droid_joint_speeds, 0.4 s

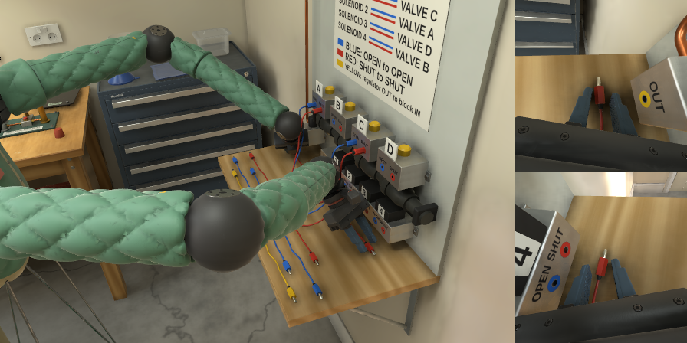R joints 92 28 -114 82 -123 85 -51, 959 -234 18, 35 -54 -76, -90 -43 -11, 31. L joints 95 28 -120 80 64 -84 131, 957 283 17, 26 59 -76, 94 -33 7, 28. Torso joints 644. Base. Camera 519 -927 757, 20 82 -54, 96 -29 -7

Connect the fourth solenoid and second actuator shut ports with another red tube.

[0.00, 0.00, 0.00, 0.00, 0.00, 0.00, 0.00, 1.00, 0.00, 0.00, 0.00, 0.00, 0.00, 0.00, 0.00, 1.00, 0.000, 0.000, 0.000, 0.000]
